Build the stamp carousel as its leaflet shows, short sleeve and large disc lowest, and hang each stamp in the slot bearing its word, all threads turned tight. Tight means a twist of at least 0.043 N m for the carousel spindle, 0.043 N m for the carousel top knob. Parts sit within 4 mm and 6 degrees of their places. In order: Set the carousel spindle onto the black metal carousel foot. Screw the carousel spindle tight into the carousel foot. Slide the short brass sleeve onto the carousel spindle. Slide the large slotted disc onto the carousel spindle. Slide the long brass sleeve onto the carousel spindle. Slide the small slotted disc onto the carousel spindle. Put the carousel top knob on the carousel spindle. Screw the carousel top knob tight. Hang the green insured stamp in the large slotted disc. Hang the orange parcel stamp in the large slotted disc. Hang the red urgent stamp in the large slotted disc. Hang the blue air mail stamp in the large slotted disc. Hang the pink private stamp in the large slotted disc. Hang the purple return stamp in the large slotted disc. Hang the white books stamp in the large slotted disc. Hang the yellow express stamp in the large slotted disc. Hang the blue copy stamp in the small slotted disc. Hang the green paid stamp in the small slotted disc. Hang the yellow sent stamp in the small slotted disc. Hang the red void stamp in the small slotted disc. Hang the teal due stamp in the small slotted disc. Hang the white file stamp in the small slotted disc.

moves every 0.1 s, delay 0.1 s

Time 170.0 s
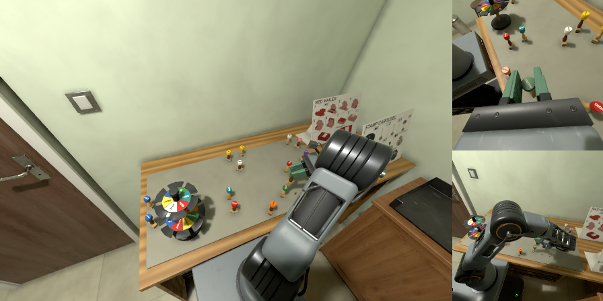C542 R564624354412547497497500600024e559553304

R446491470500480500500
R445490470499481501500
R445491470499481501500
R446496470500481500500
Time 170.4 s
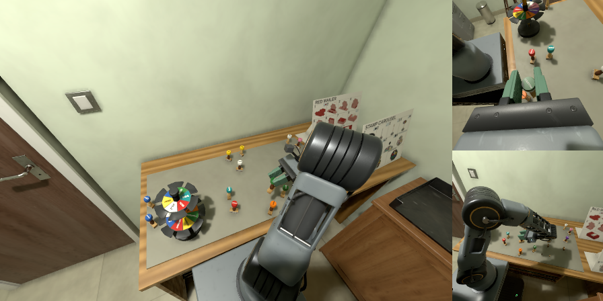C542 R540619340416547472468500595024e545545297

R447502472500483500500
R448511475500485500500
R448518477500486500500
R448523478500486500500
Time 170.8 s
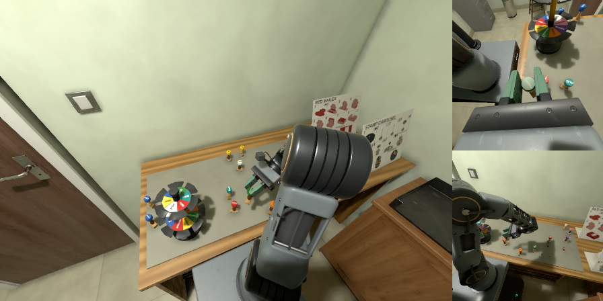C542 R516620328427547451445500583024e534541291

R449525478500487501500
R451525479500488501500
R454523480500489500500
R465517485500492500500
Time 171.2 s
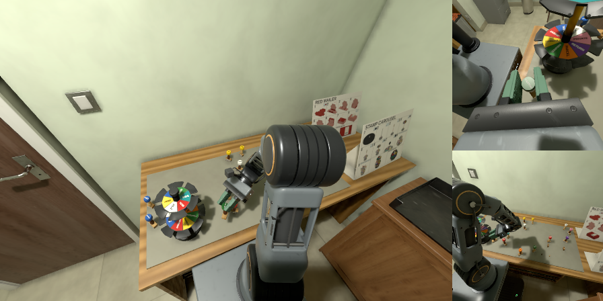C542 R494631318438546437429500570024e527542295

R477511491500495500500
R489506496
R496502499500499500500
R500500500
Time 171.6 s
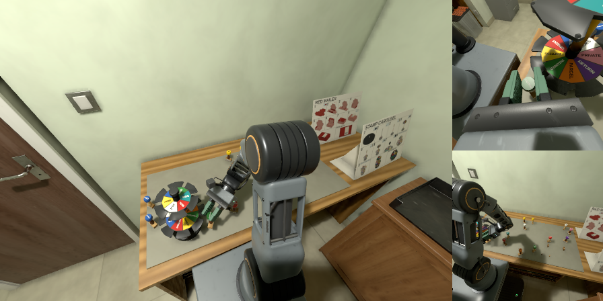C542 R483636313444546431423501563024e522543299

hold
R499500500
R495499500
R490498501501500500500
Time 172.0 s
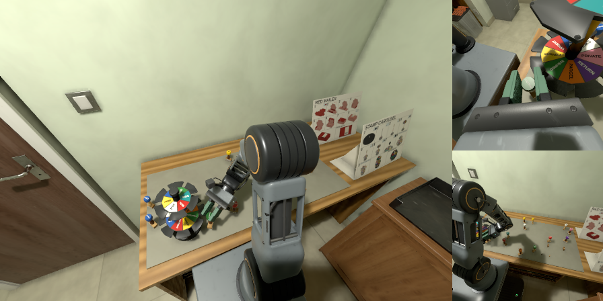C542 R483636313444546431422501563024e522543299

R485498502
R483499502
R484501502
R487502502
